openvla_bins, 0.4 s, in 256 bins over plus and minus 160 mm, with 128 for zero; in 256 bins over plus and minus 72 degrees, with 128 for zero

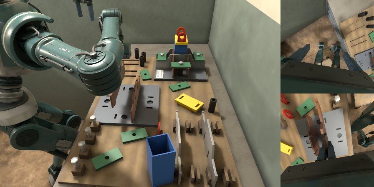R -87 -68 758, 4 89 45, -99 -2 13, 6. L -287 -408 1039, 5 80 60, 68 41 -60, 110. Base. Camera 549, -5 -80 -60

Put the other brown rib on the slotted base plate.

128 158 152 128 128 128 0 128 128 128 128 128 128 255 128 128 128
